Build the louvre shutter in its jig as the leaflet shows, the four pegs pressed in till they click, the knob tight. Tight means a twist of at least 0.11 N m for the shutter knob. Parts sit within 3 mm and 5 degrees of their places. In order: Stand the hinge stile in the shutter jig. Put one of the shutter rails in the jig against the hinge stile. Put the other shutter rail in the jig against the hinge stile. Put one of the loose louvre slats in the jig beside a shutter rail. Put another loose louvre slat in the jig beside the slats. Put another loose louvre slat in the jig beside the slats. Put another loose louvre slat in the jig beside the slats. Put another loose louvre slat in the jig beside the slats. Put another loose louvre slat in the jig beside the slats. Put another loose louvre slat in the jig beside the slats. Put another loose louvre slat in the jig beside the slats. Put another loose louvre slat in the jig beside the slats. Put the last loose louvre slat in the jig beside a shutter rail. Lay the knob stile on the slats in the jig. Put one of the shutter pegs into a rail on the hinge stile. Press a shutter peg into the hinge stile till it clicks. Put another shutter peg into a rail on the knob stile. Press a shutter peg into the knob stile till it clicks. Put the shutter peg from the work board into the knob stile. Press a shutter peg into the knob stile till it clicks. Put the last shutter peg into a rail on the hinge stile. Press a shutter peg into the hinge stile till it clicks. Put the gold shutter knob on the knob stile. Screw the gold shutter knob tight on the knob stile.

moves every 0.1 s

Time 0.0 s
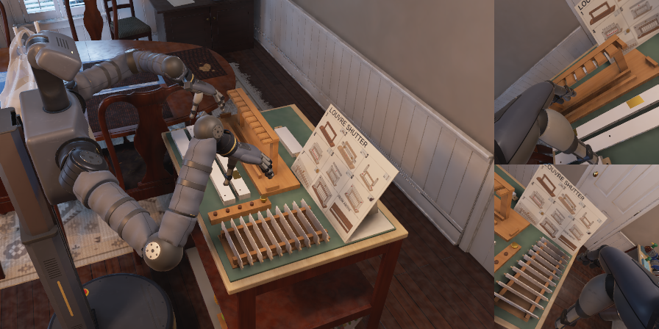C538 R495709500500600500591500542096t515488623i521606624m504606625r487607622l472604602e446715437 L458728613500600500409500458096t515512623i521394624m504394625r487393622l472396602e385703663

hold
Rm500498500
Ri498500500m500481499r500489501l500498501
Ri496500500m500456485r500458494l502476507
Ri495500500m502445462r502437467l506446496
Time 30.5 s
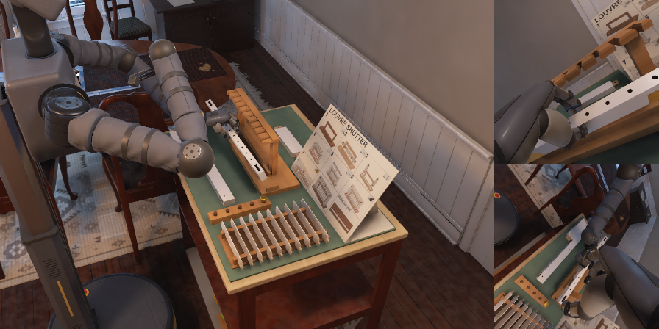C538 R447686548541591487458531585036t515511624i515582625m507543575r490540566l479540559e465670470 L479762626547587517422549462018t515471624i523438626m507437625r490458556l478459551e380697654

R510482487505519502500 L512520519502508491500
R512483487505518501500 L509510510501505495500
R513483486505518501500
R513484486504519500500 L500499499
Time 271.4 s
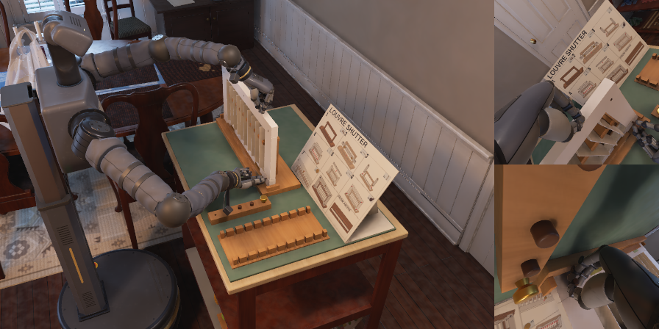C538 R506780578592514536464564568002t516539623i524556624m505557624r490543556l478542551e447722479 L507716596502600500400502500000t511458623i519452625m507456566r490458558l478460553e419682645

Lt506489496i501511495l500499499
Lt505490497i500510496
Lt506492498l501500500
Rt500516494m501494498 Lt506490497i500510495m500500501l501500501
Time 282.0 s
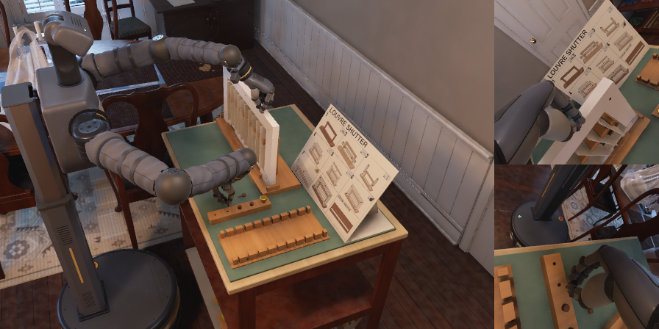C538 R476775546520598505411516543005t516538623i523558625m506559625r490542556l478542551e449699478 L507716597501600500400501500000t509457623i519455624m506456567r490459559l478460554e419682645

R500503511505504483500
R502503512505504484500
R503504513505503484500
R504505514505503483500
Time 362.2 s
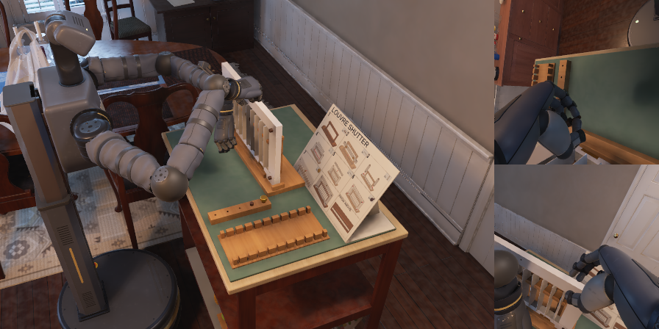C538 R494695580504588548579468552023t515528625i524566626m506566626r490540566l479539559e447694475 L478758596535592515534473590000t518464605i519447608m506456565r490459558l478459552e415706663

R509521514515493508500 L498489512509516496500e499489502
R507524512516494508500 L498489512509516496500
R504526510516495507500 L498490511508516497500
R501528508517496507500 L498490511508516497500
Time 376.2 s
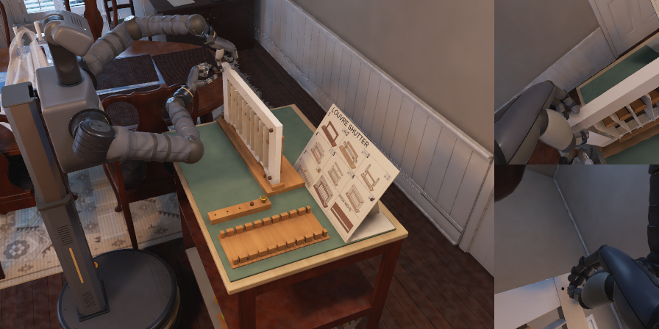C538 R459726681591504542473429565005t515537624i523556624m506558625r490543556l478542551e447737568 L474716675504600500409504459017t515477624i515433624m506457574r490460566l478461559e380686702

Li500494502
Li500494502
R504501502 Li500493502
R506502503 Li500493503
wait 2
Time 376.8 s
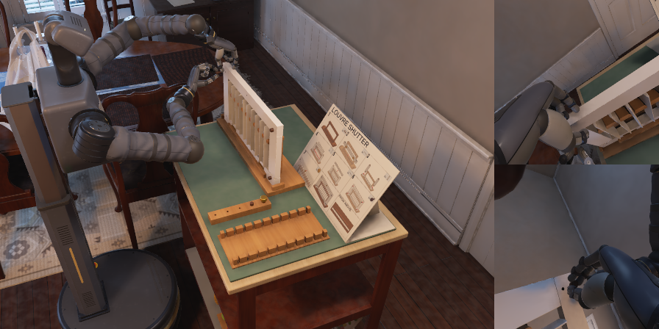C538 R460726682591504542473429565005t515537624i523556624m506558625r490543556l478542551e447737568 L474716674504600500409504459020t515477624i515428626m506457575r490460566l478461559e380686702

hold
hold
hold
R495502498 Li501501500
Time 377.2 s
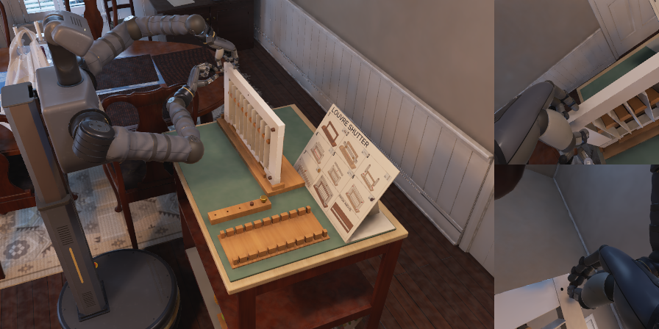C538 R460726681591504542473429565005t515537624i523556624m506558625r490543556l478542551e447737568 L474716674505600501409505460021t515477624i514425627m506457575r490460566l478461559e380687703

R487502495 Li501502500
R486502495 Li501502500
R489502496 Li501503500
R495502498 Li501504499
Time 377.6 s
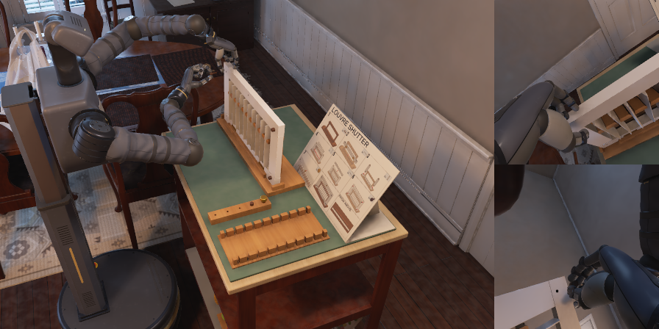C538 R453726679591504542473429565005t515537624i523556624m506558625r490543556l478542551e446740567 L474716674505600501409505459021t515477624i514426626m506457575r490460566l478461559e380687703

Li502505499
hold
Li501500501
hold
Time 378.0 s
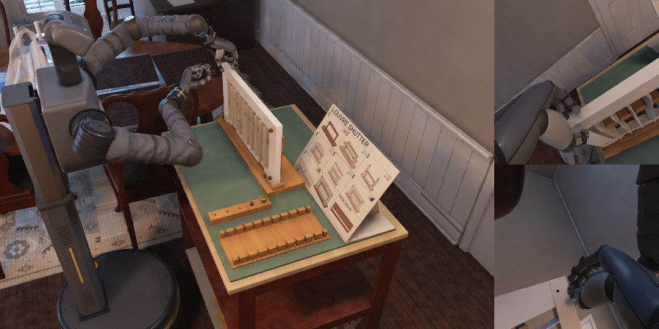C538 R453726678591504542473430566005t515537624i523556624m506558625r490543556l478542551e446740567 L474716675504600500409504459017t515477624i516434624m506457575r490460566l478461559e380687703

Li500497502
R506502502499498502500 Li500496502
R509502503498495504500 Li499495502
R510501503498494506500e510491492 Li499494503
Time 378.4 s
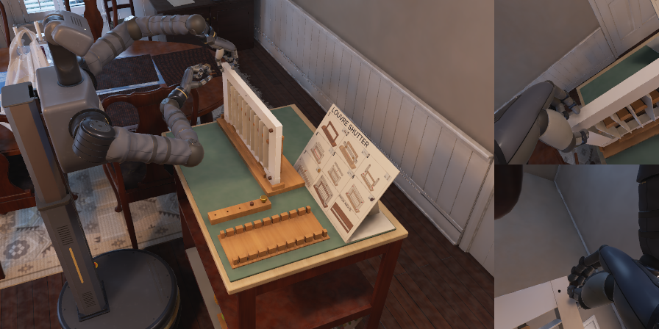C538 R454726679589507545472430566005t515537624i523556624m506558625r490543556l478542551e447739565 L474716675504600500409504459017t515477624i516434624m506457575r490460566l478461559e380687702

R510501503498493506500 Li499493503
R510501503497493505500 Li499493503
R511501503497494505500 Li500493502
R511501504498494506500
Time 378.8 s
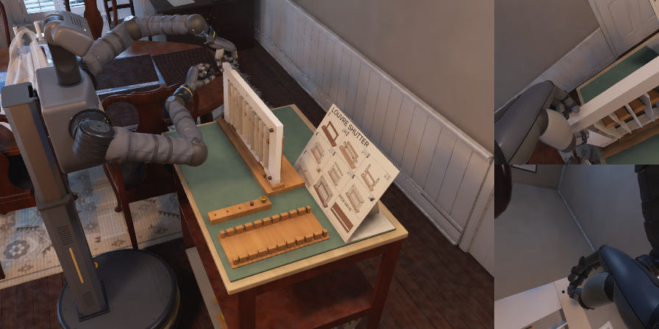C538 R457726680584515553471430565005t515537624i523556624m506558625r490543556l478542551e451735562 L474716674504600500409504459019t515477624i515430626m506457575r490460566l478461559e380687702

R511501504498493506500 Li500495501
R510502504497493506500
R510502503497494505500 Li501500500
R510501503 Li501501500
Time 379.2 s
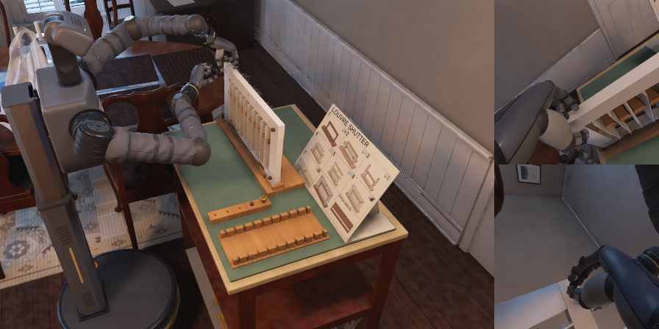C538 R460726681577523560471430565005t515537624i523556624m506558625r490543556l478542551e454733559 L474716674505600501409505460021t515477624i514425626m506457575r490460566l478461559e380687702

R509502504500499502500 Li501502500
R509503505 Li501503500
R508503505 Li501504500
R506502503 Li501504500
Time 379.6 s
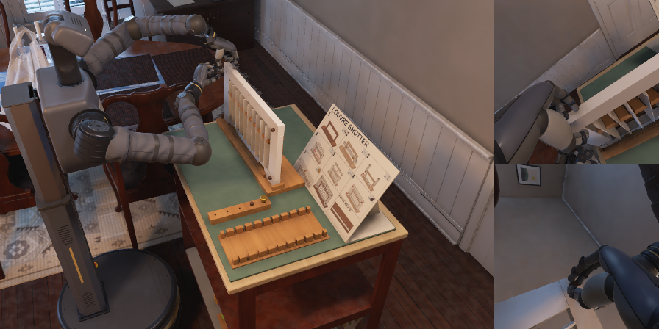C538 R463726682576524560471429565005t515537624i523556624m506558625r490543556l478542551e454732559 L474716674505600501409505460020t515477624i515428625m506457575r490460566l478461559e380687703

Rt501510497m500495498
Li501501501
hold
hold
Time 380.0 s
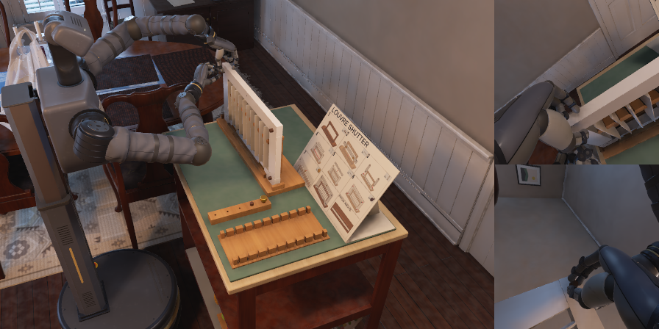C538 R463726682576524560471429565005t515537624i523556624m506558625r490543556l478542551e454732559 L474716674504600500409504459018t515477624i516432625m506457575r490460566l478461559e380687702

Li500498501
R504503502496500498500
R504504502491500494500 Li500497502
R504503503487500492500e510473501
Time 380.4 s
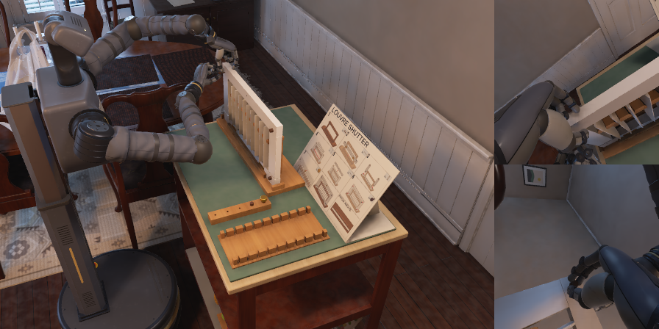C538 R463726682577524559468435569005t515537624i523556624m506558625r490543556l478542551e455730559 L474716674504600500409504459018t515477624i516431625m506457575r490460566l478461559e380687702

R505502504485500493500
R506501504485500494500
R507502504485500494500 Li499498501
R506502504488500496500
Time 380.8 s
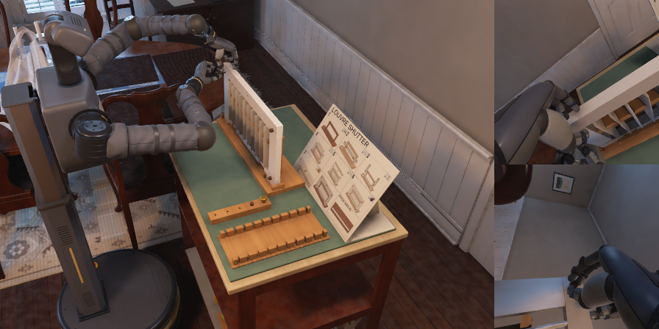C538 R464726682580528553462455581005t515537624i523556624m506558625r490543556l478542551e459716561 L474716674505600500409504460020t515477624i515427626m506457575r490460566l478461559e380687702

R505502503493500499500 L500520502i500501500
hold
Li501504499
R504503503500500500500 Li501505499
